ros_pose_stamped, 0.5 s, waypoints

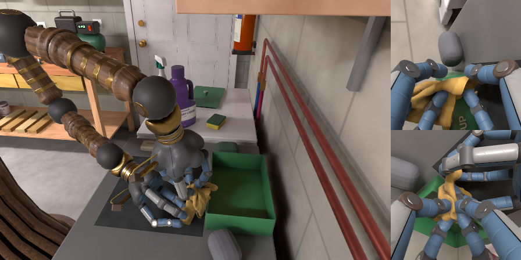R 874 5 149, 17 24 -96, -20 96 21, 10, tips 0 -23 176, 12 -5 180, 4 7 177, -15 -3 178. L 859 -17 58, 91 -28 -31, -42 -61 -67, 44, tips 0 32 179, 32 0 179, 1 -32 178, -32 0 179. Base. Camera 1006 -459 610, -21 82 -52, 97 25 0
right_pose: {position: {x: 0.8736, y: 0.0045, z: 0.1490}, orientation: {x: -0.090, y: 0.985, z: 0.115, w: 0.095}}
right_gripper: {position: 0.0100}
right_thumb: {thumb_x: 0.0000, thumb_y: -0.0226, thumb_z: 0.1761}
right_index: {index_x: 0.0123, index_y: -0.0050, index_z: 0.1799}
right_middle: {middle_x: 0.0043, middle_y: 0.0070, middle_z: 0.1774}
right_ring: {ring_x: -0.0145, ring_y: -0.0030, ring_z: 0.1778}
left_pose: {position: {x: 0.8589, y: -0.0168, z: 0.0579}, orientation: {x: -0.694, y: 0.418, z: -0.569, w: 0.142}}
left_gripper: {position: 0.0437}
left_thumb: {thumb_x: 0.0000, thumb_y: 0.0318, thumb_z: 0.1788}
left_index: {index_x: 0.0318, index_y: 0.0001, index_z: 0.1787}
left_middle: {middle_x: 0.0006, middle_y: -0.0316, middle_z: 0.1785}
left_ring: {ring_x: -0.0317, ring_y: 0.0000, ring_z: 0.1788}
base: {forward: 0.0000, left: 0.0000, turn_left: 0.000}

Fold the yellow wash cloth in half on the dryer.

right_pose: {position: {x: 0.8727, y: 0.0042, z: 0.1498}, orientation: {x: -0.089, y: 0.985, z: 0.114, w: 0.095}}
right_gripper: {position: 0.0000}
right_thumb: {thumb_x: 0.0000, thumb_y: -0.0023, thumb_z: 0.1634}
right_index: {index_x: -0.0280, index_y: 0.0000, index_z: 0.1484}
right_middle: {middle_x: -0.0004, middle_y: -0.0288, middle_z: 0.1480}
right_ring: {ring_x: 0.0218, ring_y: -0.0003, ring_z: 0.1507}
left_pose: {position: {x: 0.8600, y: -0.0169, z: 0.0573}, orientation: {x: -0.693, y: 0.420, z: -0.569, w: 0.140}}
left_gripper: {position: 0.0018}
left_thumb: {thumb_x: 0.0000, thumb_y: 0.0115, thumb_z: 0.1681}
left_index: {index_x: 0.0021, index_y: 0.0001, index_z: 0.1633}
left_middle: {middle_x: -0.0001, middle_y: -0.0026, middle_z: 0.1631}
left_ring: {ring_x: -0.0026, ring_y: 0.0000, ring_z: 0.1634}
